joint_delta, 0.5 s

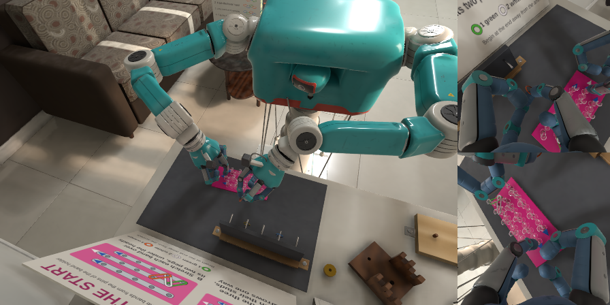R joints 65 68 -49 106 -74 72 -40, 475 -208 39, 3 52 -85, -3 -85 -52, 6, tips 0 0 122, 20 0 91, 0 19 91, -19 0 91. L joints 95 21 -73 83 -117 52 -9, 547 -136 70, 46 -54 -71, -29 -84 46, 0, tips 0 3 121, 19 0 91, 0 -8 123, -19 0 91. Torso joints 291. Base. Camera 831 -58 649, -56 -21 -80, -27 96 -6

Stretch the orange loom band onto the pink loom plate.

R491490486494485497499497t500503500i500500500m500500500r500500500 L476469594442638617877500t500496497i500500500m500507496r500500500 B500500500
